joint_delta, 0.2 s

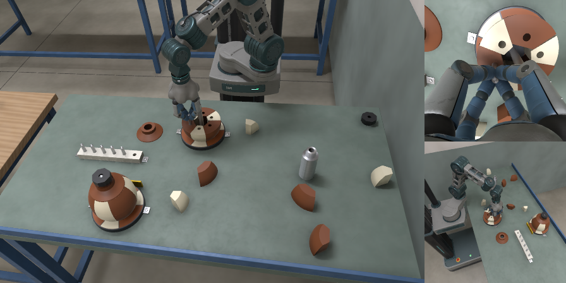R joints -48 94 13 109 -1 59 -106, 419 -129 970, 0 1 -100, 49 87 1, 7, tips 0 -12 157, 12 0 157, 0 13 157, -13 0 157. Torso joints 592. Base. Camera 1253 166 1785, -65 -17 -74, -16 98 -9

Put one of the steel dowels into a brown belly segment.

R499501504506501489499493t500509496i485500492m500486492r514500492 B500500500
